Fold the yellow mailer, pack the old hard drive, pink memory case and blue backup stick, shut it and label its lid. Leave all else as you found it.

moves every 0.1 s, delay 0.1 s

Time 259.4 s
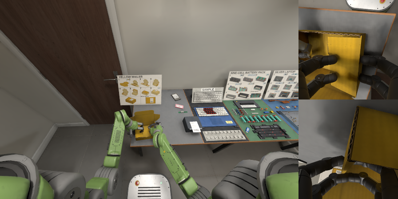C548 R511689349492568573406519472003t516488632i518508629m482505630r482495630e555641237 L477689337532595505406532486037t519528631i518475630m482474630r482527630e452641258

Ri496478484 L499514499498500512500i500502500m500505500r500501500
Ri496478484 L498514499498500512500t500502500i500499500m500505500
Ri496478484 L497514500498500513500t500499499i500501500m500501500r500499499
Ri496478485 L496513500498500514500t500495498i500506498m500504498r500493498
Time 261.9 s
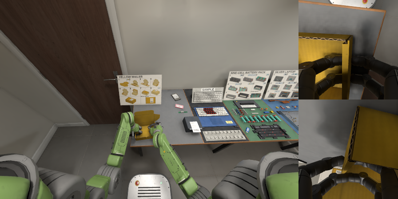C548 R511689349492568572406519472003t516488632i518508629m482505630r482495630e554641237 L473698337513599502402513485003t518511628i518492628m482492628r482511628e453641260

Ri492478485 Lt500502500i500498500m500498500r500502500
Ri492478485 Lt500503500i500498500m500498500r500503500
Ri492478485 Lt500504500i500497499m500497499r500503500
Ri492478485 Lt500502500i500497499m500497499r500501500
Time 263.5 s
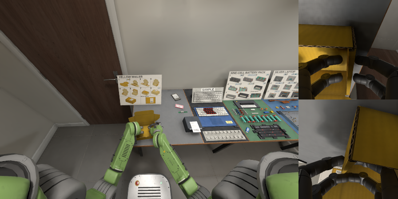C548 R511689349492568572406519472003t517488631i518508629m482505630r482495630e554641237 L472693339494592538401500485019t518517630i518483631m482483630r482517630e451643243

Ri490478486 L500492504518501503500
Ri490478486 L500492504517502504500
Ri489478486 L500492505517503504500
Ri489478486 L501493504514505506500
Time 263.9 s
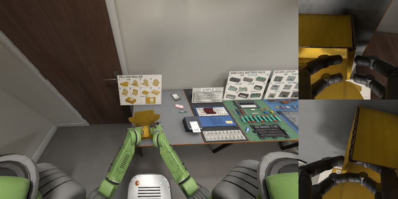C548 R511689349492568572406519472003t517488631i518508629m482505630r482495630e554641238 L472688342490577563401498486019t518517630i518482631m482483630r482517630e445642233

Ri489478486 L502496503510507508500
Ri489478486 L502499503505510511500
Ri489478486 L502501503502511512500
Rt503523476i489478486 L501501502500508508500
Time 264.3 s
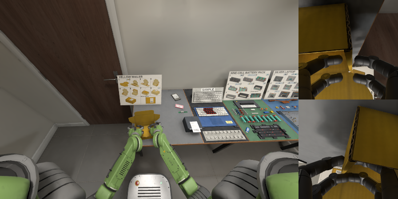C548 R511689350492568572406519472003t517488631i518508629m482505630r482495630e555641238 L473686344489567573401486498019t518517630i518482631m482483630r482517630e443642231

Ri489478486 L501500501500503503500
Ri488478486
Ri488479486 Lt500498500i500502500m500502500r500499500
Ri488479486 Lt500495500i500505500m500505500r500496500
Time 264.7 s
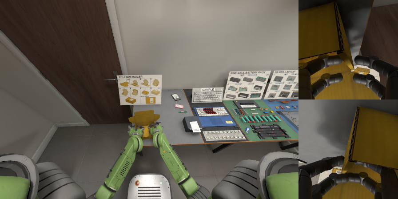C548 R511689349492568572406519472003t516488632i518508629m482505630r482495630e554641238 L473686344489567574402481502019t518517630i518482631m482483630r482517630e443642231

Ri488479486
Ri488479486 Lt500496500i500505500m500505500r500496500
Ri488479486 Lt500497500i500505500m500505500r500496500
Ri488479486 Lt500502500i500505500m500505500r500496500
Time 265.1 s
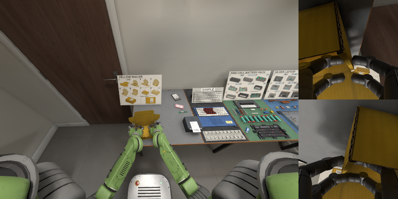C548 R511689349492568572406519472003t516488631i518508629m482505630r482495630e554641237 L473686344489567574402481502008t519512630i518488631m482488631r482513630e443642231

Ri488479486 Li500505500m500505500r500496500
Ri488479486 Li500505500m500505500r500496500
Ri488479486 Li500500499m500504500r500496500
Ri488478485 Li500499499r500496500
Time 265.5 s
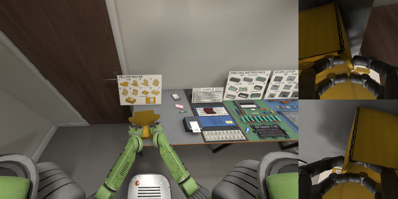C548 R511689349492568572406519472003t516488631i518508629m482505630r482495630e554641238 L473686344489567574402481502007t519514630i518492631m482494631r482508630e443642231

Ri488478485 Lt500497499i500505497m500503497r500497498
Ri488478485 Lt500494497i500510495m500507494r500494495
Ri488478485 Lt500492496i500513493m500511492r500490493
Ri488478485
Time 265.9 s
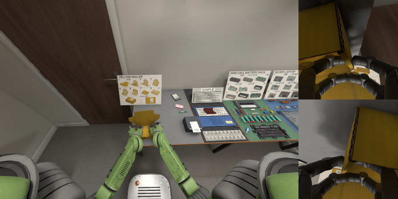C548 R511689349492568572406518472003t516488631i518508629m482505630r482495630e554641237 L473686344489567574402481502004t519512629i518492630m482495630r482507629e443642231

Ri488478485 Lt500493497i500513493m500511494
Ri488478485
Ri488478485 L499501500i500513492
Ri488478485 L499504500499500501500
Ri488478485 L500507501498500501500
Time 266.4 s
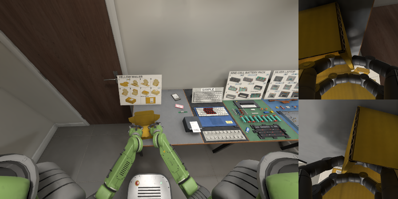C548 R511689349492568572406518472003t516488631i518508629m482505630r482495630e554641238 L473686344489567574402482502004t519512630i518492631m482495630r482507630e443642231

Ri488478485 L500511500497500500500
Ri488478485 L499513500497500500500
Ri488478485 L499512500
Ri488478485
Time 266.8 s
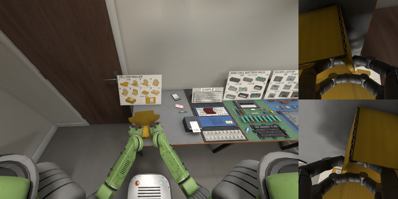C548 R511689350492568573406518472003t516488631i518508629m482505630r482495630e554641238 L473688345489568572402482502004t519512630i518493630m482495630r482507630e444642232

Ri488478485
Ri488478485
Ri488478485 Lt500491495i500513493m500511493r500489494
Ri488478485 Lt500487492i500519488m500517488r500482489
Ri488478485 Lt500484490i500523484m500521484r500479485
Ri488478485
Ri488478485 Lt500484489r500479485
Ri488478485 L499507499499501500500m500521484
Ri488478485
Ri488478485
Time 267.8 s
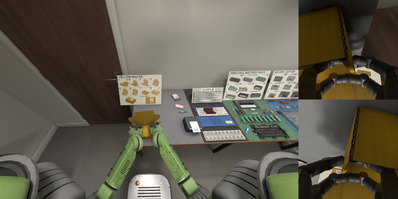C548 R511689350492568573406518472003t516488631i518508629m482505630r482495630e554641238 L473689345489569572402482503003t519512630i518493630m482496629r482506629e444642232

Ri488478485 Lt499484490i500522485m500520485r500480486
Ri487478485 L499510499t499488493i500517490m500516489r500484490
Ri487478485 L499512499t500490494i500514493m500512492r500488493
Ri487478485 L499512500t500492496i500511495m500509495r500491496
Ri487478485 Lt500493497i500510495m500508495r500492496
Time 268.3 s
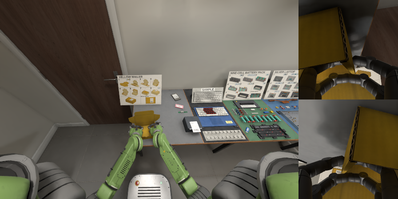C548 R511689350492568573406518472003t516488631i518508629m482505630r482495630e554641238 L473689345489569572402482503004t518513630i518493630m482496629r482506629e444642232

Ri487478485 Lt500494497i500508496m500506496r500493497
Ri487478485 Lt500495498i500508497m500506497r500494498
Ri487478485 Lt500494498
R501504499i487478485 L498507499t500488494i500516490m500515490r500485492
R501501499t503522479i492479486m500473478r500524480 L498502499t500486492i500520487m500518487r500482489
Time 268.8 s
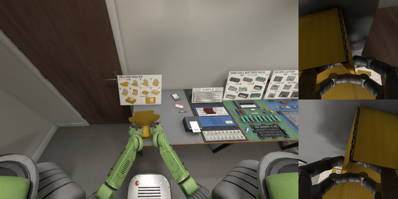C548 R511689350492568573406518472003t516488632i518508629m482505630r482495630e554641238 L473689345489568572402482503004t518513630i518494630m482495630r482507629e444642232

R501500499t501510493i495491496m500487493r500512493 L499501500t500494497i500509495m500508496r500492496
Rt500499500i500499500m500499500r500501500 Lt500501499i500500499m500499500r500501500
Ri500501500m500501500r500499500 L499501499t500502499i500499499r500502500
R501500499t500498500i500502500r500498500 Lt500503500i500498500m500498500r500503500
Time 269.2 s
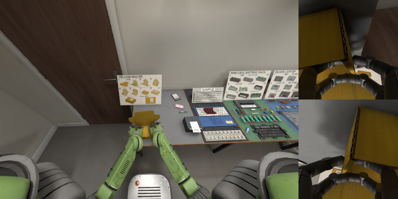C548 R511689349492569572406518472004t516487632i518508630m482506631r482495630e554641237 L473689344489569571402482503004t518513631i518493631m482495630r482506629e444642231

Rt500498500i500503500m500500499r500497500 Lt500503500i500498500m500498499r500504500
Rt501496499i500505500m500503499r500494500 Lt500505500i500495500m500496500r500507501
Rt501494499i500510500m500510499r500486501 Lt500507500i500489500m500488500r500515502
Rt501494499i500511500m500512499r500481501 Lt500504500r500518503
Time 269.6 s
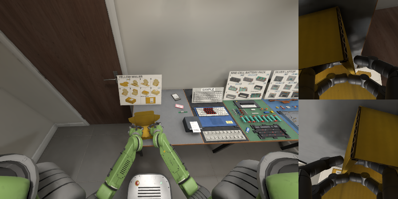C548 R511689349492569572406518472010t517484632i518511630m482508631r482494629e554641237 L473689344489569571402481503011t518517630i518490630m482491630r482507627e444642231

Rt501497500i500507501m500509500r500479503 Lt500501500r500519504
Rt501499500i500502501r500477505 Lr500521506
Rr500476507 Lr500523507
Rt500501500r500475508 Lr500525508
